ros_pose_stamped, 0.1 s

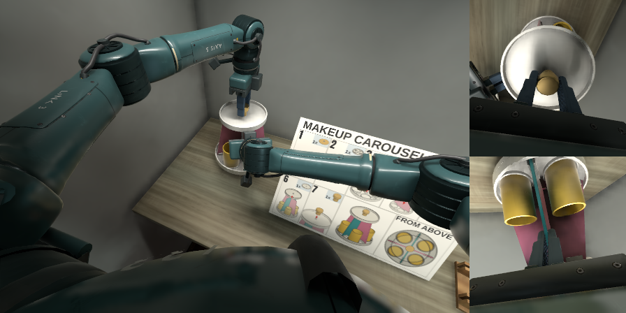R 550 144 141, 74 34 -57, -42 91 0, 4. L 611 171 221, -1 1 -100, 100 -7 -1, 32. Base. Head 19 48. Camera 104 26 586, 63 22 -74, 33 -95 0
right_pose: {position: {x: 0.5495, y: 0.1439, z: 0.1409}, orientation: {x: -0.190, y: 0.866, z: 0.100, w: 0.452}}
right_gripper: {position: 0.0038}
left_pose: {position: {x: 0.6106, y: 0.1714, z: 0.2209}, orientation: {x: -0.733, y: -0.680, z: 0.001, w: 0.005}}
left_gripper: {position: 0.0322}
base: {forward: 0.0000, left: 0.0000, turn_left: 0.000}
head: {pan: 0.331, tilt: 0.838}

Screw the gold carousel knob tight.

right_pose: {position: {x: 0.5491, y: 0.1439, z: 0.1411}, orientation: {x: -0.190, y: 0.866, z: 0.100, w: 0.451}}
right_gripper: {position: 0.0002}
left_pose: {position: {x: 0.6108, y: 0.1712, z: 0.2209}, orientation: {x: -0.739, y: -0.674, z: 0.001, w: 0.005}}
left_gripper: {position: 0.0285}
head: {pan: 0.333, tilt: 0.837}
